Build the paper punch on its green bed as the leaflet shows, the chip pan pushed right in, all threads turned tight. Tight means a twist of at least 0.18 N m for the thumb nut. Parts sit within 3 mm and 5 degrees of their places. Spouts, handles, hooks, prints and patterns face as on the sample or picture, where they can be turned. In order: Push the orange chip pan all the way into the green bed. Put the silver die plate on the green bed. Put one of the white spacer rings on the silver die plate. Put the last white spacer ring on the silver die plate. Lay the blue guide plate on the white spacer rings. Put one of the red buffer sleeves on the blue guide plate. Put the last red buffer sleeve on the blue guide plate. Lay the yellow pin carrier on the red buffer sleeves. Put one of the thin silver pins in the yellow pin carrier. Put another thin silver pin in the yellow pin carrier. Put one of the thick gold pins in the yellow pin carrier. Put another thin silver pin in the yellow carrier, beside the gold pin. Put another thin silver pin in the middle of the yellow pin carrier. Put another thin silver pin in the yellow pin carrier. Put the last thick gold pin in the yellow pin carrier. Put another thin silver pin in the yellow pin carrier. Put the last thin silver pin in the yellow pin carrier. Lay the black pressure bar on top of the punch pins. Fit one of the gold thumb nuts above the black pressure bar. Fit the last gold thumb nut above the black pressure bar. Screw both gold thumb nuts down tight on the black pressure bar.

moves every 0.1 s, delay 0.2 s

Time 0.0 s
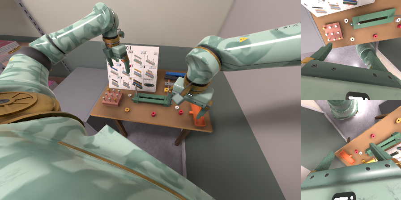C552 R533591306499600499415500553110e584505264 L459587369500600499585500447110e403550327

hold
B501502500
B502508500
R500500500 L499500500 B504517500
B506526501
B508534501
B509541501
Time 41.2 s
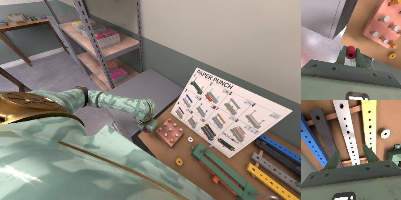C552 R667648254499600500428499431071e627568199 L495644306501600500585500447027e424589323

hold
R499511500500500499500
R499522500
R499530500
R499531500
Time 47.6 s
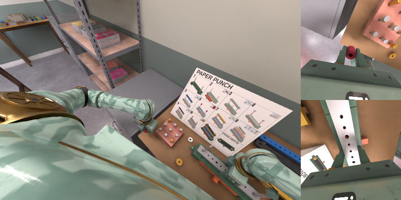C552 R590653260499600499428499431040e623577200 L495644306501600500585500447027e424589322

R499503499
hold
hold
R500497500
hold
hold
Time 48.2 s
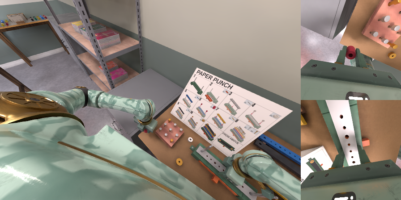C552 R590657260499600500428499431040e622579200 L495644306501600500585500447027e424589323

hold
R500500500500500500515
hold
hold
hold
hold
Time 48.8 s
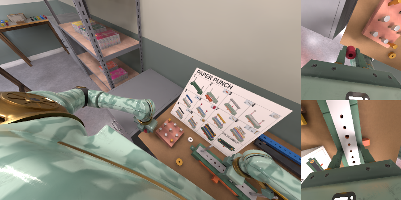C552 R590657260499600499428499430055e622579200 L495644306501600500585500447027e424589323

hold
R500489499
R501478499
R510470498499503499500
R520470496498506498503
R529481494497511498500
R533495493496516498500
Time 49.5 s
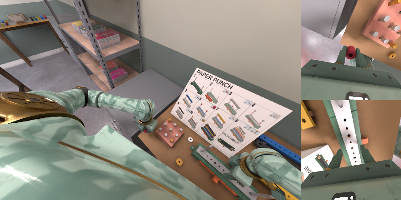C552 R593648260500600499426499433055e624575199 L495644306501600500585500447027e424589323

R535503493496518497500
R535505493495518497500
R535506492495518497500
R535506492495518497500
R534506492495518498500
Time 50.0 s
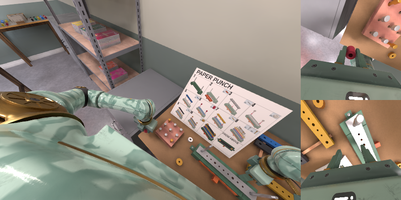C552 R610647256503599490410499457058e627569195 L495644306501600500585500447027e424589323

R534506492495518498500
R534506492495518499500
R533506491495518499500
R531506487494518499500
R527507481494518499500
